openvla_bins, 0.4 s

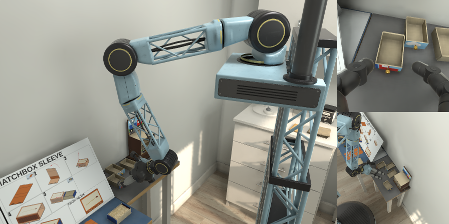R -198 313 1326, -68 38 63, 50 -39 77, 63, tips 0 -44 176, 30 125 157, 0 43 178, -30 124 157. Camera 1653, 1 -92 -40

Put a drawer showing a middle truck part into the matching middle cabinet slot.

121 136 132 129 141 136 106 128 128 128 128 128 128 128 128 128 128 128 128
